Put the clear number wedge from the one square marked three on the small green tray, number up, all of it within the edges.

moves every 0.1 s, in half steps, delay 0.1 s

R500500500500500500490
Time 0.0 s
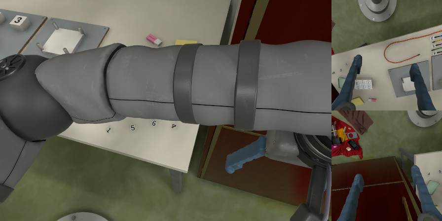C560 R540600274500600500404500528124e459551287 L398588328500600500426500567124e316536328

R488502506
R467506517498502500480
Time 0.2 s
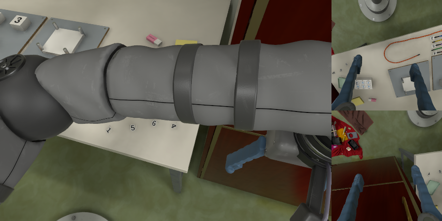C560 R539600274500600500404500528124e458551287 L398588328500600500426500567124e316536328

R439510534498506500500
R414514551496508502472
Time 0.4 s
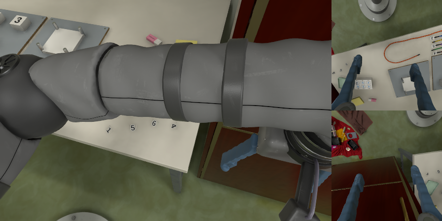C560 R536600276500600500404500528113e457552288 L398588328500600500426500567124e316536328

R401516566496508502500
R399518576496508502490
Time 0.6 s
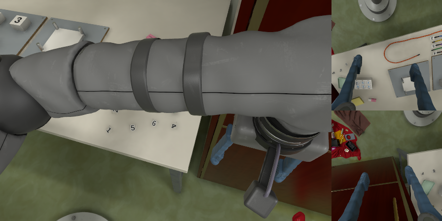C560 R528602281500600499405500531094e449554290 L398588328500600500426500567124e316536328

R401520582496508502500
R404520588496510504490
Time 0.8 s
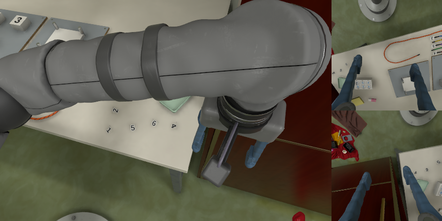C560 R519603288500600497406501533084e440556292 L398588328500600500426500567124e316536328

R410520592496510504500
R414520595498508504489
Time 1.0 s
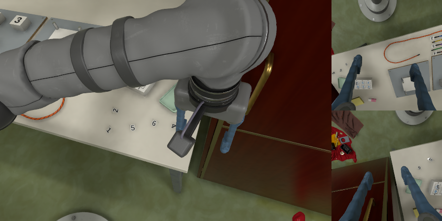C560 R508605298499600496407501537074e428560293 L398588328500600500426500567124e316536328

R418522599498508502500
R422522601498508502490
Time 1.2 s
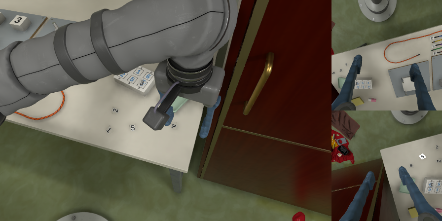C560 R501607307498600495408501539064e423562292 L398588328500600500426500567124e316536328

R426524603498508502500
R428524605498508504490e478512495
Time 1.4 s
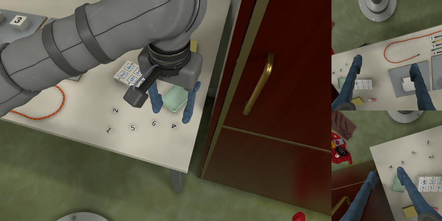C560 R494609316498600493409501542054e419565292 L398588328500600500426500567124e316536328

R430528607498508504500e490512496
R434530609498510502500e504514496
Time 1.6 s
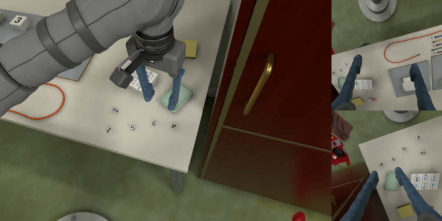C560 R487612326497600492410500544044e418565292 L398588328500600500426500567124e316536328

R440536608498510502500
R442542608500508502500
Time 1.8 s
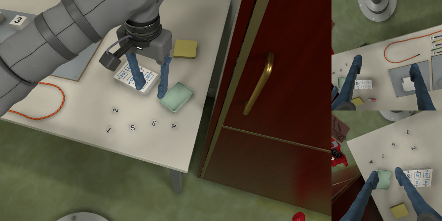C560 R483614333496600491411501546044e419566291 L398588328500600500426500567124e316536328

R450546594500508502500
R461550576500508504500
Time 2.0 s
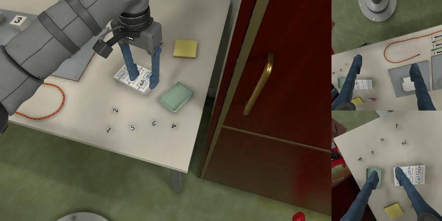C560 R476619345496599489413501549044e424568291 L398588328500600500426500567124e316536328

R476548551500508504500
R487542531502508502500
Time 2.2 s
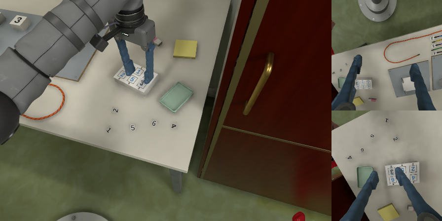C560 R473623350494599488414501551044e428568291 L398588328500600500426500567124e316536328

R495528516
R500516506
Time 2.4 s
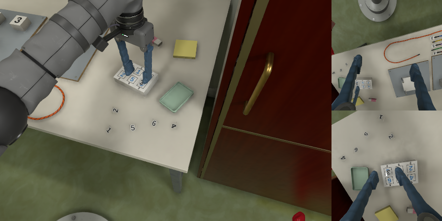C560 R473626351494599488415501553044e429568291 L398588328500600500426500567124e316536328

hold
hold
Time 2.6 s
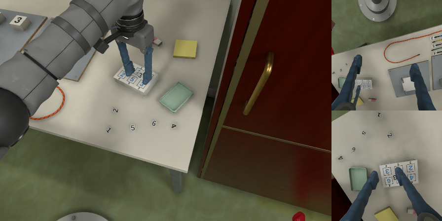C560 R473627352494599489415501553044e430569290 L398588328500600500426500567124e316536328

hold
R497500518500498500500
